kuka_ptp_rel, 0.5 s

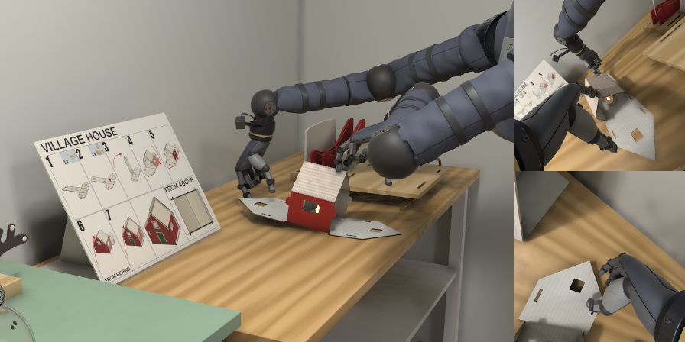R joints 63 35 -69 61 60 -77 53, 624 -286 51, -40 22 -89, 78 -43 -45, 36, tips 15 12 124, 15 82 125, 6 44 74, -10 40 66, -21 39 59. L joints 58 3 -90 115 15 -92 74, 376 -149 139, 14 -5 -99, -86 49 -15, 96, tips 15 13 123, 23 -100 126, 6 -108 125, -9 -41 66, -21 -39 59. Torso joints 679. Base. Camera 481 1485 520, 8 -97 -23, -100 -9 0

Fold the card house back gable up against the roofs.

R: PTP_REL {A1 -0.02, A2 -1.89, A3 -0.03, A4 0.12, A5 -0.34, A6 -1.29, A7 1.66}
R: GRIP(35.7)
L: SET_middle({middle_x -0.4, middle_y 1.0, middle_z 1.0})
